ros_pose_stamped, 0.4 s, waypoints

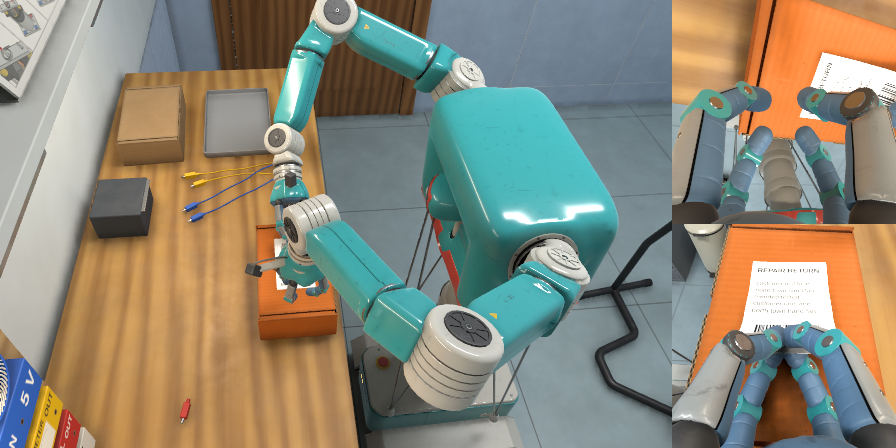R 445 14 100, -2 87 -50, 72 -33 -60, 0, tips 0 -6 124, 7 0 123, 0 7 123, -7 0 124. L 446 160 147, 10 -16 -98, 86 -49 16, 30, tips 0 22 123, 21 0 123, 0 -21 123, -21 0 123. Base. Camera 474 725 958, -11 -65 -75, -99 12 3
right_pose: {position: {x: 0.4454, y: 0.0141, z: 0.0995}, orientation: {x: -0.794, y: -0.346, z: -0.190, w: 0.462}}
right_gripper: {position: 0.0000}
right_thumb: {thumb_x: 0.0000, thumb_y: -0.0056, thumb_z: 0.1237}
right_index: {index_x: 0.0065, index_y: 0.0000, index_z: 0.1229}
right_middle: {middle_x: 0.0000, middle_y: 0.0067, middle_z: 0.1231}
right_ring: {ring_x: -0.0065, ring_y: 0.0000, ring_z: 0.1235}
left_pose: {position: {x: 0.4456, y: 0.1598, z: 0.1475}, orientation: {x: 0.863, y: 0.497, z: 0.002, w: 0.094}}
left_gripper: {position: 0.0299}
left_thumb: {thumb_x: 0.0000, thumb_y: 0.0219, thumb_z: 0.1233}
left_index: {index_x: 0.0210, index_y: 0.0000, index_z: 0.1229}
left_middle: {middle_x: 0.0000, middle_y: -0.0214, middle_z: 0.1231}
left_ring: {ring_x: -0.0212, ring_y: 0.0000, ring_z: 0.1228}
base: {forward: 0.0000, left: 0.0000, turn_left: 0.000}

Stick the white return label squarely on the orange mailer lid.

right_pose: {position: {x: 0.4454, y: 0.0141, z: 0.0996}, orientation: {x: -0.795, y: -0.346, z: -0.190, w: 0.462}}
right_thumb: {thumb_x: 0.0000, thumb_y: 0.0113, thumb_z: 0.1128}
right_index: {index_x: -0.0097, index_y: 0.0000, index_z: 0.1120}
right_middle: {middle_x: -0.0010, middle_y: -0.0085, middle_z: 0.1139}
right_ring: {ring_x: 0.0106, ring_y: 0.0000, ring_z: 0.1134}
left_pose: {position: {x: 0.4456, y: 0.1413, z: 0.1392}, orientation: {x: 0.858, y: 0.509, z: 0.002, w: 0.075}}
left_gripper: {position: 0.0301}
left_thumb: {thumb_x: 0.0000, thumb_y: 0.0220, thumb_z: 0.1231}
left_index: {index_x: 0.0213, index_y: 0.0000, index_z: 0.1230}
left_middle: {middle_x: 0.0000, middle_y: -0.0213, middle_z: 0.1228}
left_ring: {ring_x: -0.0215, ring_y: 0.0000, ring_z: 0.1229}
base: {forward: 0.0001, left: 0.0000, turn_left: 0.000}
